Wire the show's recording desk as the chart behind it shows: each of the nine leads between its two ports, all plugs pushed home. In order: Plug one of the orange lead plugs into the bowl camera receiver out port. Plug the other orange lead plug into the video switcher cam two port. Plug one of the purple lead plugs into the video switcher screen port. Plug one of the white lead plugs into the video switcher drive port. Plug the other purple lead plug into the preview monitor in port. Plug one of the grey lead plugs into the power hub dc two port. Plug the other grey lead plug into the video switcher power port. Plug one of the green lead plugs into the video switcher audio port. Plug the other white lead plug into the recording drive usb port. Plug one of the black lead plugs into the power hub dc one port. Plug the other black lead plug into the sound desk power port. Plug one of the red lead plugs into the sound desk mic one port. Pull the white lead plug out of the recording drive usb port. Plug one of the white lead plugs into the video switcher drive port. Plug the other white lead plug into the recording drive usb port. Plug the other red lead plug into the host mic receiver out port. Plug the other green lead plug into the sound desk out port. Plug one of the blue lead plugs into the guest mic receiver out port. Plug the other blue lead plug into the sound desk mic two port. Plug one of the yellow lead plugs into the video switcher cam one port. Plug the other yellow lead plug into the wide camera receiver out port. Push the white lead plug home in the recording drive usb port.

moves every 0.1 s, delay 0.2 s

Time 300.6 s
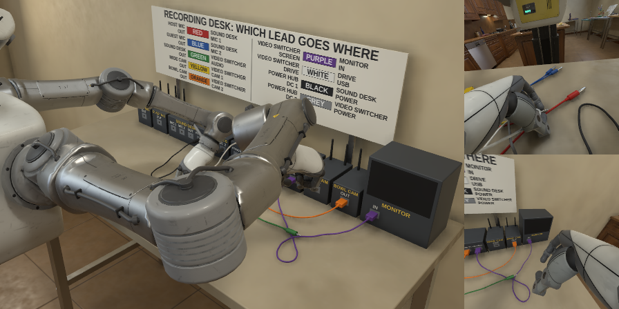C527 R535629470494591542599500512010t517532622i518569624m507547580r489543571e489578361 L459686564461591514534500594000t518461622i520439623m507453580r489456571e413611573

L498502501t500497499i500503499
Lt501488495i502511494m500500498r500500497
Lt502480491i503518489m500500496
Lt502479491i504519488r500500497
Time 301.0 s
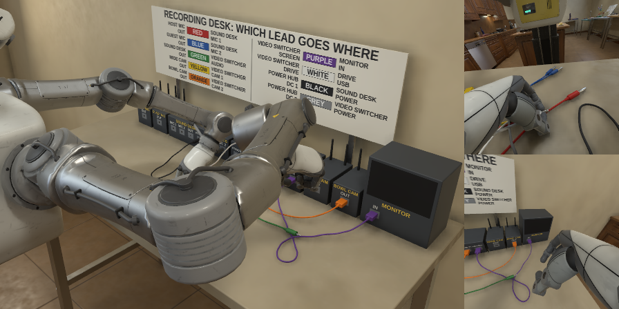C527 R535629470494591542599500512010t517532622i518569624m507547580r489543571e489578361 L459686564461591514534500594000t518459622i520441623m507453579r489456571e413612573

Lt502480492m500500497r500500497
Lt502481492m500500497r500500497
Lt502481491i503517490m500500497r500500497
Lt502480491m500500497r500499497
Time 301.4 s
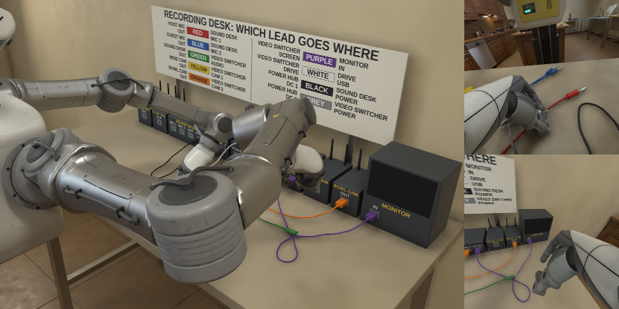C527 R535629470494591542599500512010t517532622i518569624m507547580r489543571e489579361 L459686564461591514534500594000t518457621i520443622m507453575r489456566e413612573

Lt502480491m500500497r500499497
Lt502480491m500500497r500499497
Lt502481491m500500497r500499497
Lt502481491m500499498
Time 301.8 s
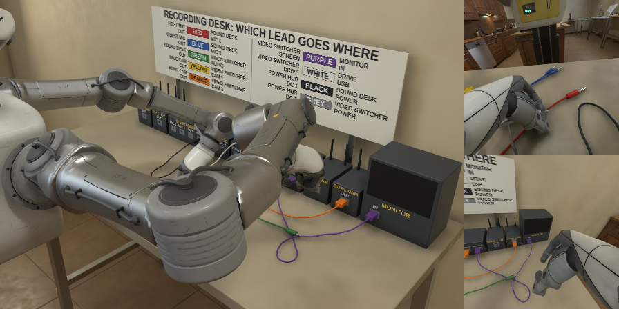C527 R535629470494591542599500512010t517532622i518569624m507547580r489543571e489578361 L459686564461591514534500594000t518457621i520443622m507453571r489455563e413612573

Lt502481491m500499498r500499499
Lt502481491m500499499r500499499
Lt502480491m500499499
Lt502480491
Lt502480491
Lt502481491
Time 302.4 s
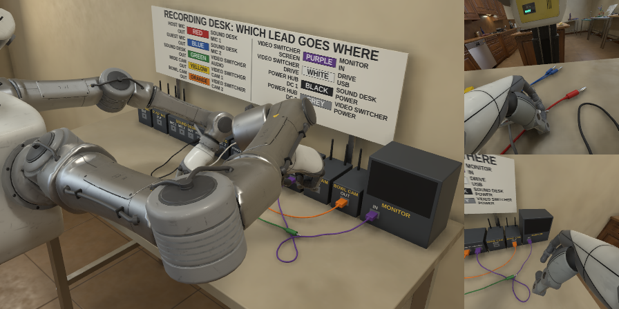C527 R535629470494591542599500512010t517532622i518569624m507547580r489543571e489578361 L459686564461591514534500594000t518457621i520443622m507451568r489453560e413612573

Lt502481491
Lt502481491
Lt502480491
Lt502480491
Lt502481491
Lt502481491
Lt502481491
Lt502481491
Lt502480491
Lt502481491
Lt502481491
Lt502481491
Lt502481491
Lt502481491
Lt502481491
Lt502481491
L497502500t502481491
L491501500500496500500t502481491
L484500500500491500500t502480491
L477499499500486500500t502480491e477489526
L475498498500483500500t502481491
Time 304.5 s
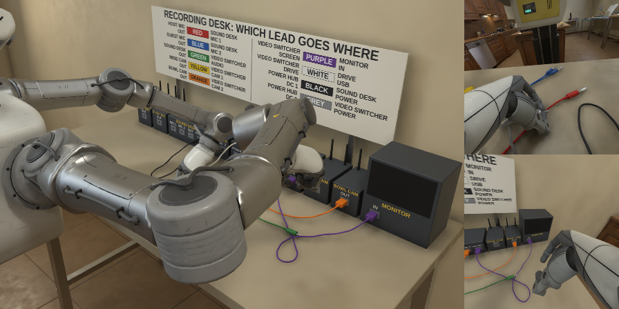C527 R535629470494591542599500512010t517532622i518569624m507547580r489543571e489579361 L458686564460591513531500595000t518457621i520443622m507451568r489453560e410610577

L476498494500482500500t502481491
L479499491499481500500t502481491i503518489
L481499489499481500500t502480491
L482500488499481500500t502480491
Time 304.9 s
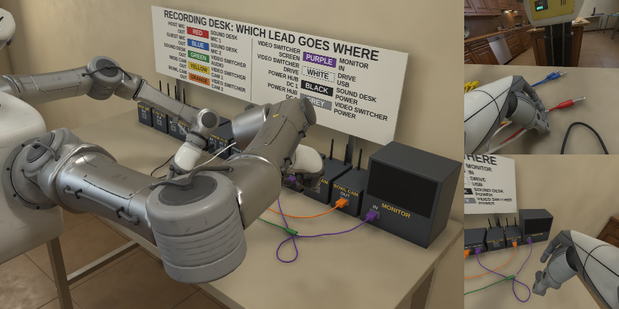C527 R535629470494591542599500512010t517532622i518569624m507547580r489543571e489579361 L449686562458591504508499600000t518457622i520443622m507451568r489453560e398605588

L482500487499481500500t502480491
L482501488499482499500t502480491
L484501489499484499500t502480490
L487501491499487500500t502480490
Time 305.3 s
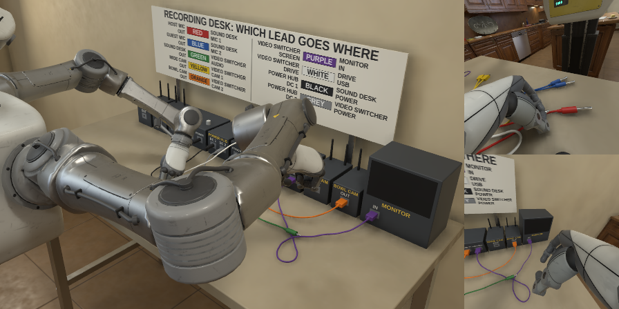C527 R535629470494591542599500512010t517532622i518569624m507547580r489543571e489579361 L443686557459591493482499598000t518457622i520443623m507451568r489453560e385603595

L490501493499490500500t502480490
L492501495499493500500t502480490
L494501497499496500500t502480491
L495501498499497500500t502480491
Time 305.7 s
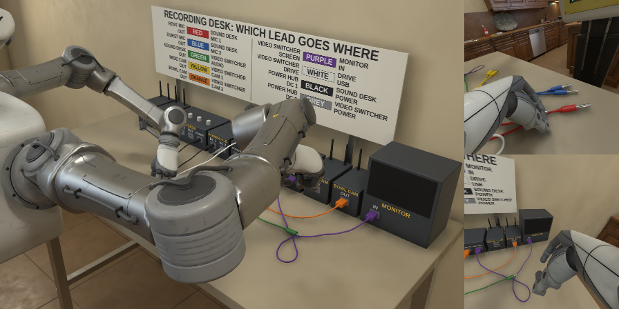C527 R535629470494591542599500512010t517532622i518569624m507547580r489543571e489579361 L439686553461591486466500594000t518457622i520443623m507451568r489453560e378602599

Lt502480491
Lt502480490
L497501499t502480490
Lt502480490
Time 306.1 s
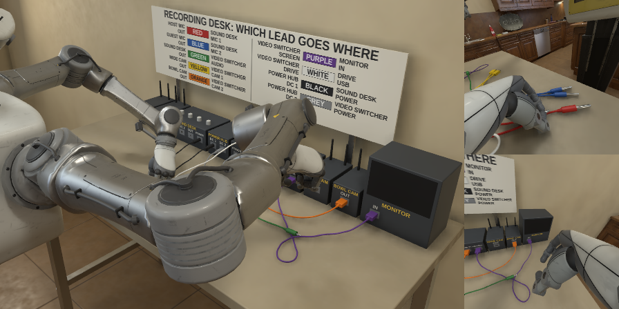C527 R535629470494591542599500512010t517532622i518569624m507547580r489543571e489579361 L438686552462591484463501593000t518457622i520443623m507451568r489453560e377602599

Lt502480491
Lt502483492i503515491m500500501r500500501
Lt500495497i501504497m500501505r500502505
Lt499508500i499491500m500501509r500503510
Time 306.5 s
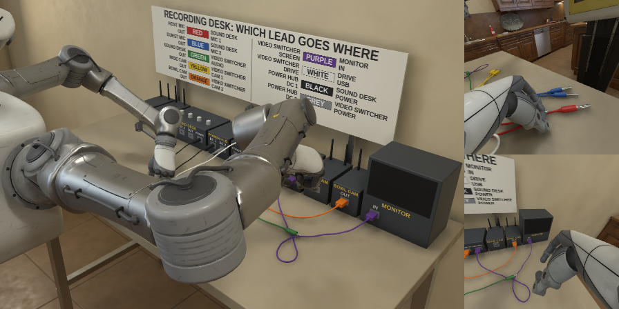C527 R535629470494591542599500512010t517532622i518569624m507547580r489543571e489579361 L438686552462591484462501593000t518457622i520443623m507451568r489453560e377602599

Lt498511500i498488501m499501510
Lt498513501i498487502r500501506
Lt498511502i499494501
Lt498509502m500500502
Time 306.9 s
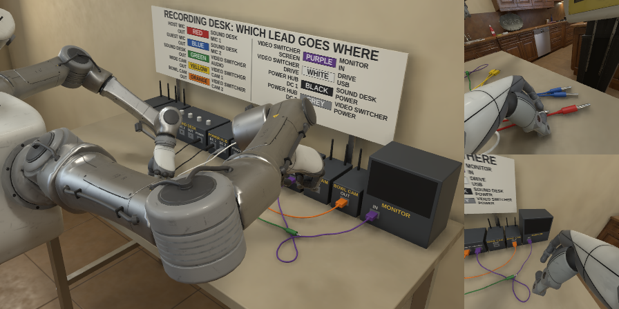C527 R535629470494591542599500512010t517532622i518569624m507547580r489543571e489579361 L438686552461591484462501593006t517464621i518431623m507453579r489457570e377602599

Lt499508502i500501500
hold
Lt499506502
L499496501
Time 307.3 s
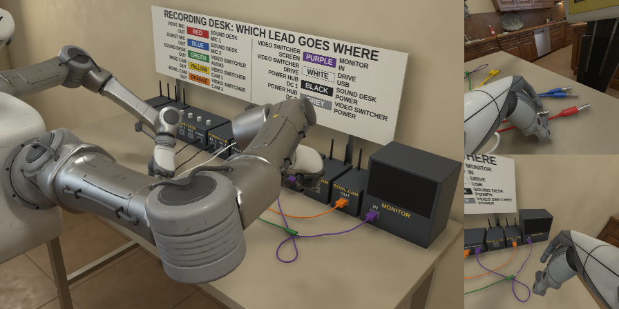C527 R535629470494591542599500512010t517532622i518569624m507547580r489543571e489579361 L438686552461591484463501593011t517469621i518430624m507453580r489457571e377602599

L500488501t499505503
L507482504500500500500
L518481507t501497500
L522487509t501495499
